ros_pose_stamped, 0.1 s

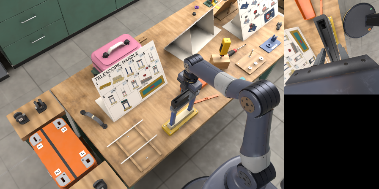R 510 -73 1104, 0 0 -100, -100 -1 0, 42. Base. Camera 94 544 2189, 42 -35 -84, -64 -77 0
pose: {position: {x: 0.5102, y: -0.0729, z: 1.1040}, orientation: {x: -0.711, y: 0.703, z: 0.000, w: 0.001}}
gripper: {position: 0.0423}
base: {forward: 0.0000, left: 0.0000, turn_left: 0.000}

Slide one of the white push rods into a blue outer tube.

pose: {position: {x: 0.5138, y: -0.0654, z: 1.1265}, orientation: {x: -0.711, y: 0.703, z: 0.000, w: 0.001}}
base: {forward: -0.0001, left: 0.0001, turn_left: 0.000}
